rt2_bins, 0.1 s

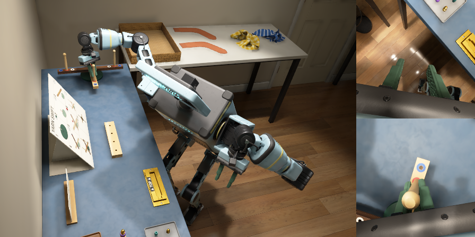R 164 -653 109, 1 29 -96, 100 -7 -1, 13. L 385 349 192, 34 0 -94, 0 -100 0, 44. Base. Camera 1159 565 1147, -65 -39 -65, -60 79 12

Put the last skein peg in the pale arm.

0 128 128 128 128 128 128 163 128 128 128 128 128 128 153 128 128 128
